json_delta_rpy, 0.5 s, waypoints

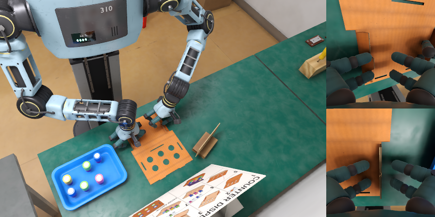R 303 27 -4, 1 -1 -100, 18 -98 1, 33, tips 19 -25 109, 19 24 110, -19 24 109, -19 -25 109. L 276 159 12, 7 -36 -93, 17 -92 36, 29, tips 19 24 109, 19 -21 106, -19 -19 106, -19 24 109. Base. Camera 749 -88 974, -47 27 -84, 37 92 9

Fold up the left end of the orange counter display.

{"right": {"position": {"x": -1.2, "y": -1.2, "z": -11.0}, "rotation": {"roll": -1.4, "pitch": 0.2, "yaw": 0.0}, "grip": 0.34, "thumb": {"thumb_x": 0.1, "thumb_y": -6.9, "thumb_z": 5.1}, "index": {"index_x": 0.0, "index_y": 0.3, "index_z": -0.1}, "middle": {"middle_x": 0.0, "middle_y": 0.4, "middle_z": -0.3}, "ring": {"ring_x": 0.0, "ring_y": -8.8, "ring_z": 5.2}}, "left": {"position": {"x": 2.5, "y": -7.6, "z": -9.0}, "rotation": {"roll": -3.2, "pitch": -0.9, "yaw": 0.4}, "grip": 0.28, "thumb": {"thumb_x": 0.0, "thumb_y": 0.1, "thumb_z": 0.1}, "index": {"index_x": 0.0, "index_y": -2.4, "index_z": 3.5}, "middle": {"middle_x": 0.0, "middle_y": -8.9, "middle_z": 5.5}, "ring": {"ring_x": 0.0, "ring_y": 0.2, "ring_z": 0.1}}, "base": {"forward": 0.0, "left": 0.2, "turn_left": 0.0}}
